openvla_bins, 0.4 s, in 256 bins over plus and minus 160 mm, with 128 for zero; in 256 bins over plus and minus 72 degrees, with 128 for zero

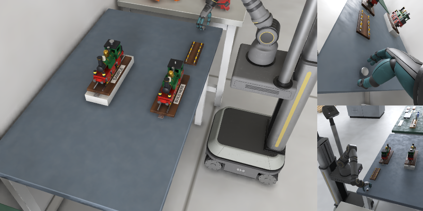R 257 -453 1818, 1 68 74, -75 50 -44, 53, tips 13 7 105, 20 73 106, 6 72 106. Base. Camera 1061, -1 -68 -74

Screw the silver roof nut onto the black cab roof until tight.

128 131 130 128 128 128 110 128 131 128 128 123 128 128 124 128 128 128 128
